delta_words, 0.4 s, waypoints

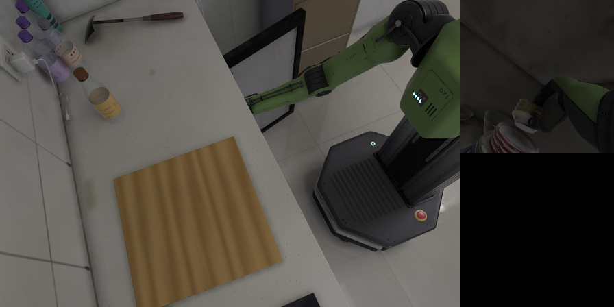R -267 1042 586, -80 56 -20, -55 -83 -13, 14, tips 16 24 124, 24 53 125, 7 54 125, -10 44 56. Base. Camera 1254, -10 90 42, 99 11 0

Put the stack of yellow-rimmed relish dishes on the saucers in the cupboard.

R down 33 near 1 cw 2 tipright 1 close 13t500519495i499494498m499492496r500500501 B500500500
